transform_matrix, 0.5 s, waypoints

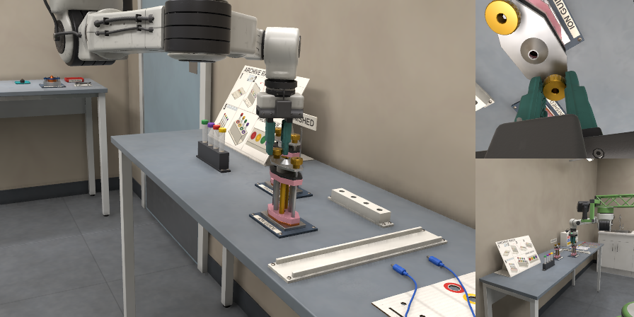R 708 -136 995, 0 0 -100, -96 28 0, 23. Base. Camera 188 -1089 1277, 39 88 -27, 92 -40 3
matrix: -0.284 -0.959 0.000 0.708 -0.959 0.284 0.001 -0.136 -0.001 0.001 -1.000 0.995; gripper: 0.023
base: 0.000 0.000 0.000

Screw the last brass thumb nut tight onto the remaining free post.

matrix: -0.087 -0.996 0.000 0.708 -0.996 0.087 0.001 -0.137 -0.001 0.000 -1.000 0.995; gripper: 0.038
